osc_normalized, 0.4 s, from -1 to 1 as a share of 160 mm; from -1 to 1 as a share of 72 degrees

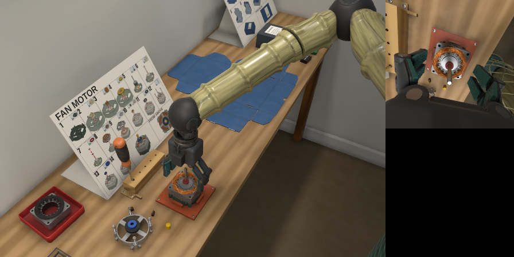R 640 -283 84, 0 1 -100, -100 2 0, 98. Camera 277 323 921, 36 -64 -68, -87 -50 0

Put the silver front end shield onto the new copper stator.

[0.064, 0.204, 0.149, 0.000, 0.000, 0.000, -0.84]
